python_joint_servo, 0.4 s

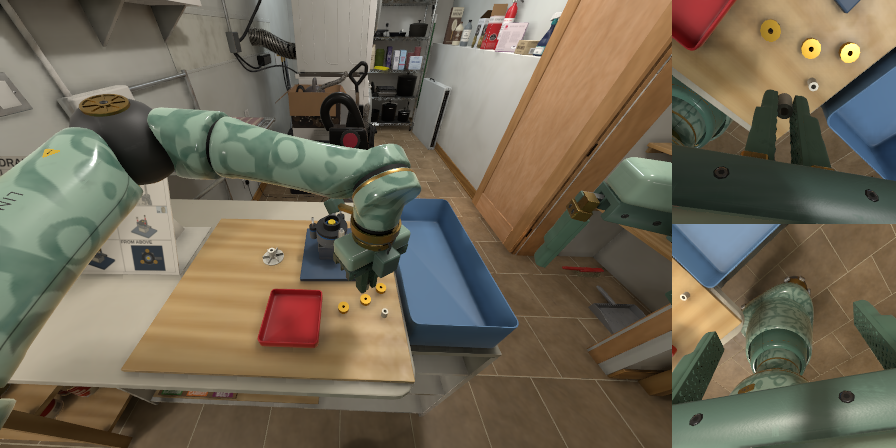R joints 138 62 -100 122 -106 124 -143, 381 -267 285, 0 0 -100, -32 -95 0, 110. L joints 114 13 -100 104 -108 96 100, 423 -2 146, 1 0 -100, 64 -77 1, 12. Torso joints 270. Camera 177 14 494, 75 12 -65, 16 -99 0
right.servo_j([2.405, 1.077, -1.744, 2.136, -1.847, 2.170, -2.497])
right.gripper.move(0.110)
left.servo_j([1.993, 0.224, -1.745, 1.819, -1.891, 1.677, 1.744])
left.gripper.move(0.012)
torso.move(0.270)

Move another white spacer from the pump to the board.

right.servo_j([2.405, 1.077, -1.744, 2.137, -1.847, 2.171, -2.497])
left.servo_j([1.824, 0.194, -1.844, 1.832, -2.029, 1.547, 1.867])
left.gripper.move(0.009)
